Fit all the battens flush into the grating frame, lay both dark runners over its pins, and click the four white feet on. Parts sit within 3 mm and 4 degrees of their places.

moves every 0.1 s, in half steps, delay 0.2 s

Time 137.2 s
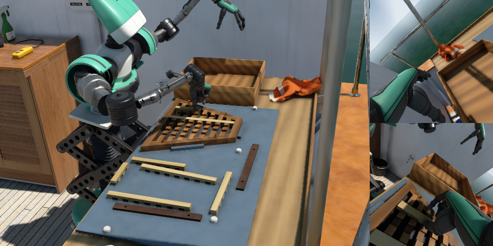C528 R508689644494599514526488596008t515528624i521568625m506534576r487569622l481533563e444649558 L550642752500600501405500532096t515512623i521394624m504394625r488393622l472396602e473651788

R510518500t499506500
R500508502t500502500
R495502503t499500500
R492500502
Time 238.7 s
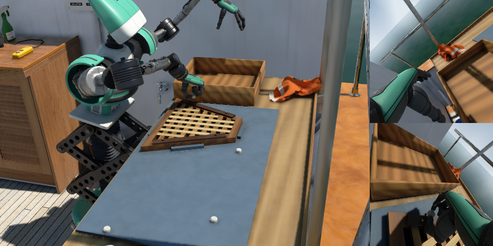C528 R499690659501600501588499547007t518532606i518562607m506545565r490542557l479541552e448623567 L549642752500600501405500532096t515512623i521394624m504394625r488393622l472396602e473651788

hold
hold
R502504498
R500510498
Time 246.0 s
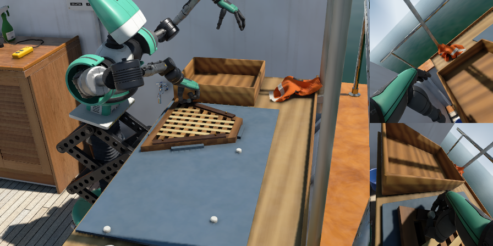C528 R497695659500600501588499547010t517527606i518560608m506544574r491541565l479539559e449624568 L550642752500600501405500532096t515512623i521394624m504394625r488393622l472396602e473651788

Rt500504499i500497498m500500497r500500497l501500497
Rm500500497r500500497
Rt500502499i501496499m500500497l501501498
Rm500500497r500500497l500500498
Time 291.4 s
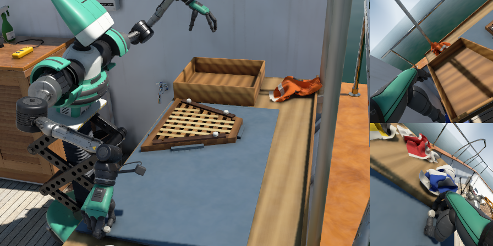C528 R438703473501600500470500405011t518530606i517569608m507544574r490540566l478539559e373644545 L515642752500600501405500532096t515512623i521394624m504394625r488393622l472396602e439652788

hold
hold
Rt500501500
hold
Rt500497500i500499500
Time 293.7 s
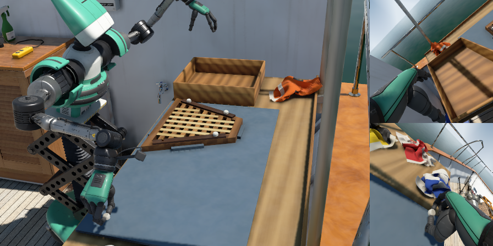C528 R439691480501600499469500405006t517534605i518565607m507545565r490542557l478541552e371642545 L515642752500600501405500532096t515512623i521394624m504394625r488393622l472396602e439652788

R531500600e496494499
R532500602e502492502
R534502601t500503499e511492502
R534500601e518492500
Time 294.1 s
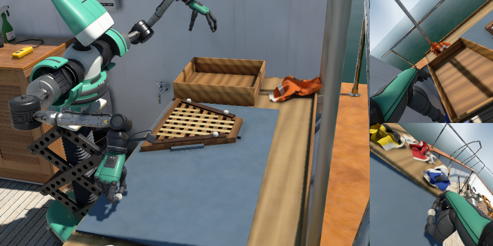C528 R446691501501600499469499405006t518534605i518564607m507545565r490542557l478541552e369641545 L515642752500600501405500532096t515512623i521394624m504394625r488393622l472396602e439652788

R534500601e525490503
R534500601e532486506
R534502601e538482506
R534502601e545482509
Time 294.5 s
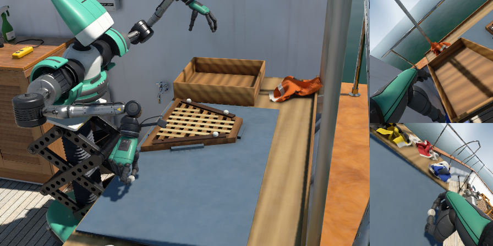C528 R453691522501600499469499405006t518534606i518564607m507545565r490542557l478541552e374639546 L515642752500600501405500532096t515512623i521394624m504394625r488393622l472396602e439651788

R534500601e549484510
R534500601e551484512
R532500602e557484517
R531500600e561484520
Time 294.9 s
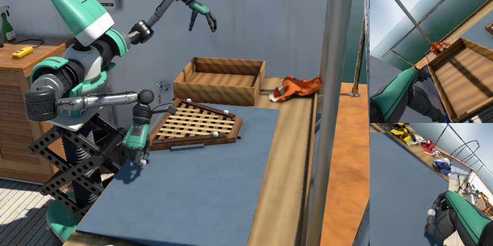C528 R460691544500600499469499405006t518534606i518564607m507545565r490542557l478541552e385635548 L515642752500600501405500532096t515512623i521394624m504394625r488393622l472396602e439652788

R531500600500498500500e565484525
R533500599e565468535
R531500591e564466540
R527498580e556466541
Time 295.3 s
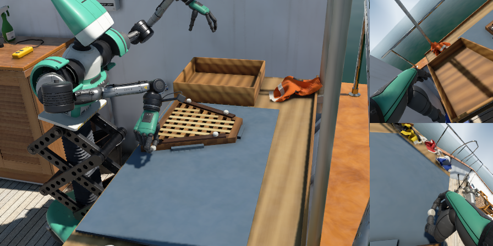C528 R466691566500600499470499405006t518534606i518564607m507545565r490542557l478541552e398631554 L515642752500600501405500532096t515512623i521394624m504394625r488393622l472396602e439651788

R519498563e542476534
R513498542e527486523
R506500521e514500509
Re505500503
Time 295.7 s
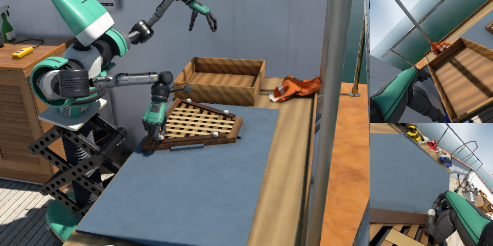C528 R471691580500600499470499405006t518534606i518564607m507545565r490542557l478541552e408626561 L516642752500600501405500532096t515512623i521394624m504394625r488393622l472396602e439652788

hold
hold
R500508498
R498514498
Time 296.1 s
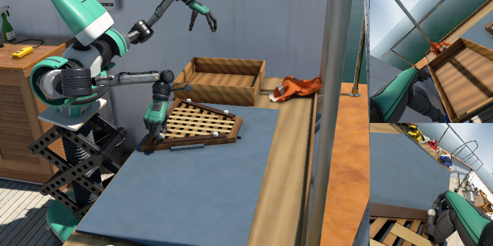C528 R471691581500600499470500405006t518534606i518564607m507545565r490542557l478541552e409625562 L515642752500600501405500532096t515512623i521394624m504394625r488393622l472396602e439651788

R497512496
R500506498
R500506500
hold
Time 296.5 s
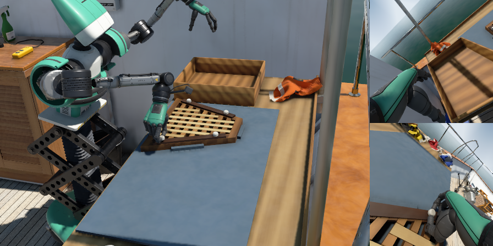C528 R471693581500600500470500405006t518534605i518565607m507545565r490542557l478541552e409627561 L515642752500600501405500532096t515512623i521394624m504394625r488393622l472396602e439651788

R500504502
R498506502
R498506500
hold
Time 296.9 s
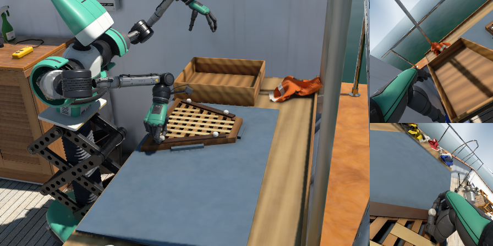C528 R471694581500600499470500405005t518535605i518565607m507545565r490542557l478541552e409627561 L515642752500600501405500532096t515512623i521394624m504394625r488393622l472396602e439651788

R500506500
hold
R500506500
hold
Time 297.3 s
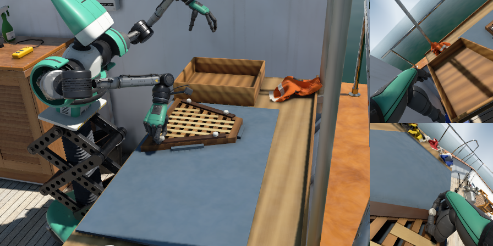C528 R471694581500600499470500405005t518535605i518565607m507545565r490542557l478541552e409627561 L515642752500600501405500532096t515512623i521394624m504394625r488393622l472396602e439651788

hold
R500496500
R500490500
R500492500
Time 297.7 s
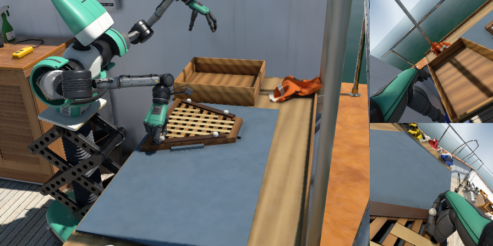C528 R471694581500600499470500405005t518535605i518565607m507545565r490542557l478541552e409627561 L515642752500600501405500532096t515512623i521394624m504394625r488393622l472396602e439651788

hold
hold
hold
R498500502
R498504502
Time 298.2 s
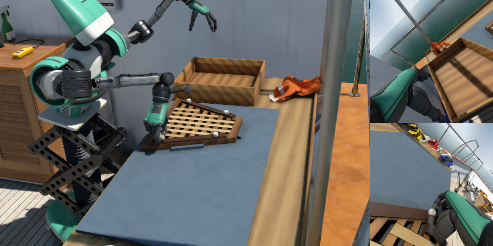C528 R471693581500600500470500405006t518534605i518565607m507545565r490542557l478541552e409627561 L515642752500600501405500532096t515512623i521394624m504394625r488393622l472396602e439651788

R500506500
R500506500
R500504500
R500504502
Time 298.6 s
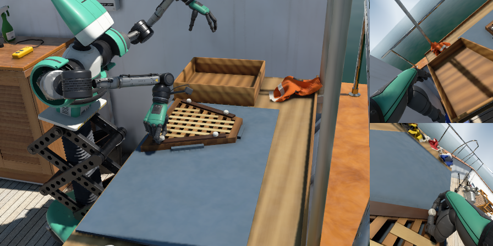C528 R471694581500600500470500405006t518534605i518565607m507545565r490542557l478541552e409627561 L515642752500600501405500532096t515512623i521394624m504394625r488393622l472396602e439651788

R500504502
R498504500
R498504498
R497504496
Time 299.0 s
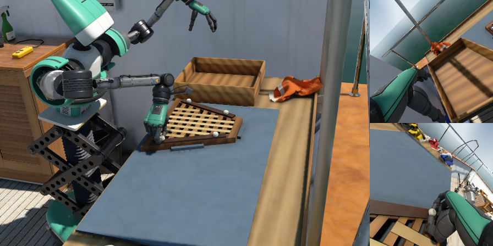C528 R471695581500600500470500405005t518534605i518565607m507545565r490542557l478541552e409627561 L515642752500600501405500532096t515512623i521394624m504394625r488393622l472396602e439651788

R500506498
hold
hold
hold
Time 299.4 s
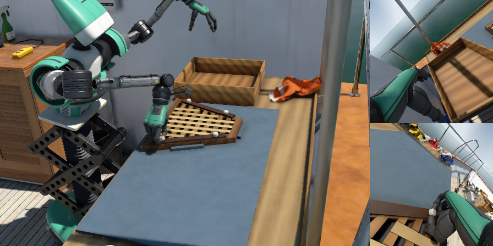C528 R471695581500600499470500405006t518534605i518564607m507545565r490542557l478541552e409627561 L515642752500600501405500532096t515512623i521394624m504394625r488393622l472396602e439651788

R500496498
R500490498
R500492498
hold
